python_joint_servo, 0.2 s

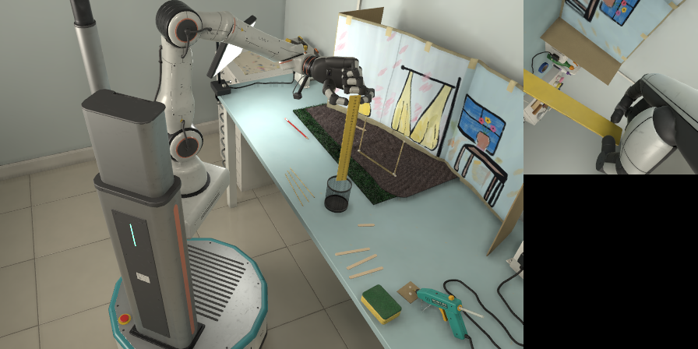R joints 37 -1 122 -125 94 5, 229 -487 1147, -87 -50 -1, 50 -87 1, 13, tips 24 45 154, 24 94 156, 9 63 89, -14 61 80, -31 60 72. Torso joints 411. Camera -929 -662 1838, 71 28 -65, 38 -93 2
arm.servo_j([0.643, -0.011, 2.133, -2.186, 1.635, 0.089])
arm.gripper.move(0.013)
arm.move_thumb(0.024, 0.045, 0.154)
arm.move_index(0.024, 0.094, 0.156)
arm.move_middle(0.009, 0.063, 0.089)
arm.move_ring(-0.014, 0.061, 0.080)
arm.move_little(-0.031, 0.060, 0.072)
torso.move(0.411)

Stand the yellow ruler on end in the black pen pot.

arm.servo_j([0.651, 0.025, 2.146, -2.177, 1.619, 0.158])
arm.gripper.move(0.000)
arm.move_thumb(0.024, 0.053, 0.151)
arm.move_index(0.025, 0.085, 0.152)
arm.move_ring(-0.015, 0.061, 0.079)
arm.move_little(-0.030, 0.059, 0.072)
